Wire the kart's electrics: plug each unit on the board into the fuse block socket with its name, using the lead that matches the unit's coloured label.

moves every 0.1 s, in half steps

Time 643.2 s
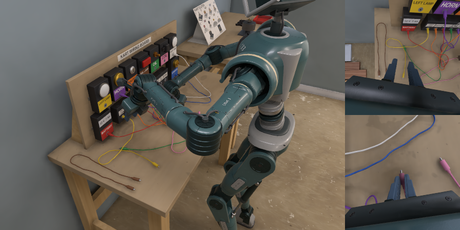C536 R507712563522585548591500458012e552641576 L456654458464587535568499573028e517608376

R500406506500488500500
R500396514500482500500
R499398523501476499500
R497416541501466499500
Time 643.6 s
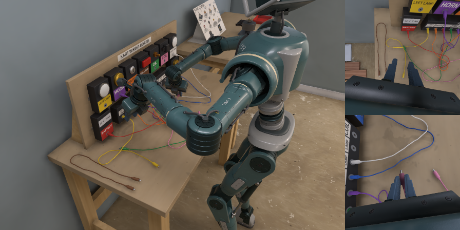C536 R507692565516585550595500470012e553631585 L456654458464587535568499573028e517608376

R495438559501454499500
R493466583500440500500e550448576
R494484599501430501500
R494496607501424501500
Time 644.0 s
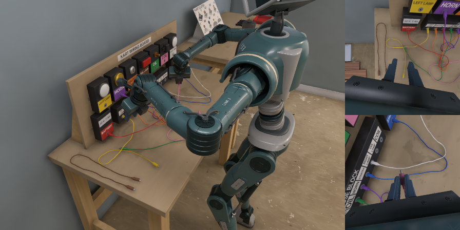C536 R506683581494585553599500510012e563621600 L456654458464587535568499573028e517608376

R494500605501422499500
R493500603501422499500
R494504599500424500500e609472557
R496518589500430500500
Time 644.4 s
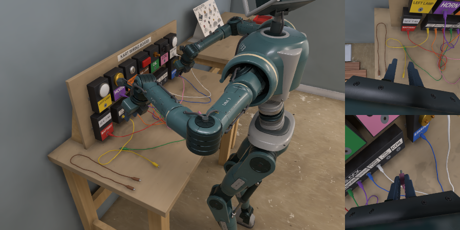C536 R505684603468585541579500561012e585615614 L456654458464587535568499573028e517608376

R496538572500440500500
R494562552500454500500
R492580535500466500500
R481580523501478501500
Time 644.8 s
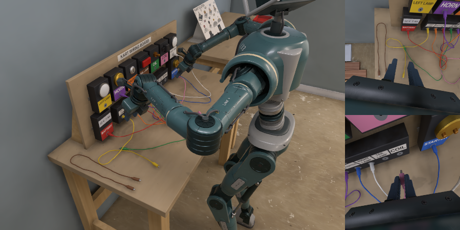C536 R505695615456585527553501585012e595618617 L456654458464587535568499573028e517608376

R470568520501486501500
R463546519e457518483
R461526517
R468510513500500500500
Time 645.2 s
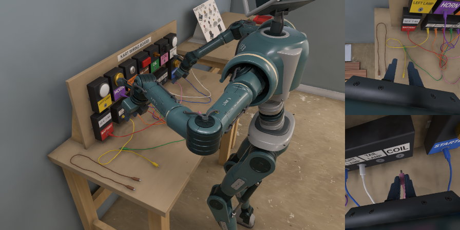C536 R498706620453585525548500588012e588622614 L456654458464587535568499573028e517608376

R481504509
R491500505
hold
hold
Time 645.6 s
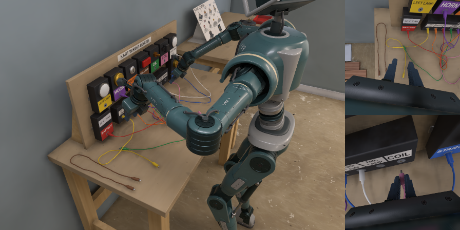C536 R495706621453585525548500588012e585623613 L456654458464587535568499573028e517608376

R498500504
R497498508
R491498511500498500500
R487496512
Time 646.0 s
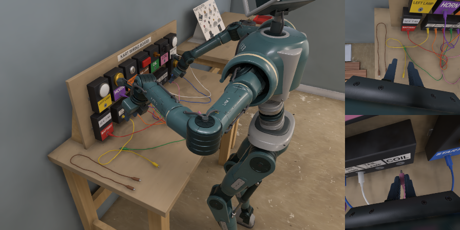C536 R494706623453585525547500588012e585623613 L456654458464587535568499573028e517608376

R483498514
R483498511
R483500508
R481500509
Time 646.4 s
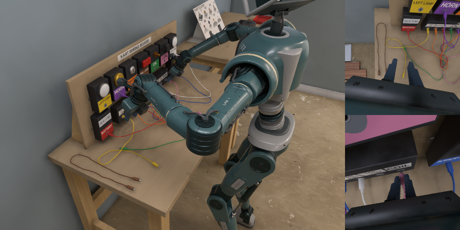C536 R491706625453585525547500588012e582623611 L456654458464587535568499573028e517608376

R481500509
R480502511500500500500
R478502512
R477502513
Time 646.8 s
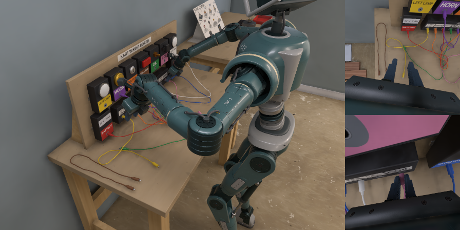C536 R489706626454586524547500588012e580624610 L457654458464586535568499573028e517608376

hold
L497502503
hold
hold
R494502503
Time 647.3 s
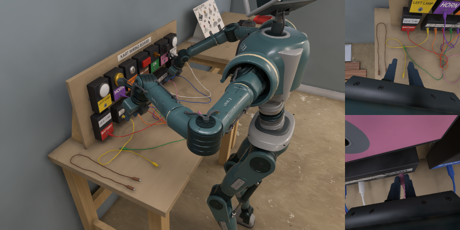C536 R489706626455586524547500588012e579624610 L457654458464586535568499573028e517608376

R501502499
R504502496
hold
R503500497
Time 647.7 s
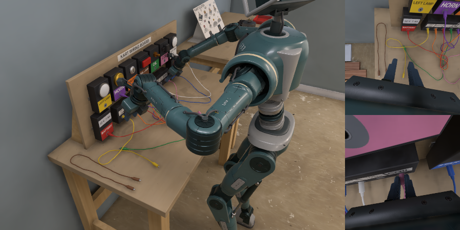C536 R489706626453585525547500588012e580624611 L456654458464587535568499573028e517608376

hold
R503500497499500499516
hold
hold
hold
